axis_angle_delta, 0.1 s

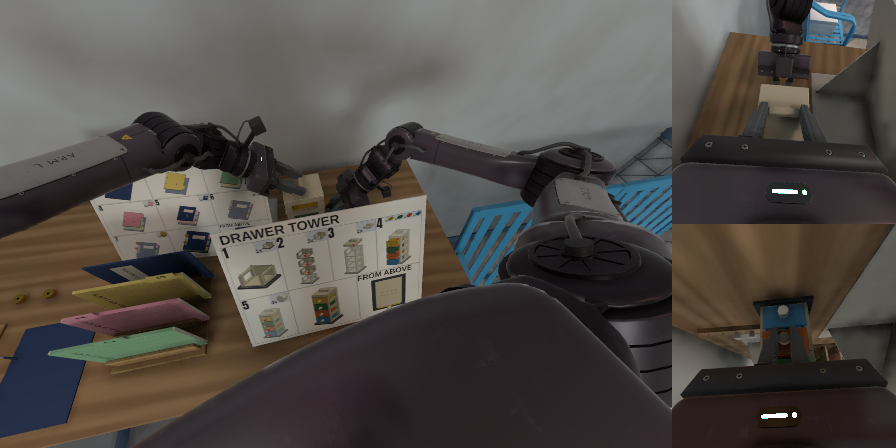R 511 -226 72, 17 65 -74, -96 26 1, 14. L 529 -152 209, -20 -74 -64, -97 26 0, 43. Base. Camera 118 -36 649, 49 -26 -83, -47 -88 0

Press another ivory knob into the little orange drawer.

right position: 0.2 0.5 -0.1; rotation: -0.78 0.58 0.22 0.1; gripper: 0.0
left position: 0.0 0.0 -0.5; rotation: 0.99 -0.05 0.16 0.4; gripper: 3.3
base: 0.0 0.0 0.0
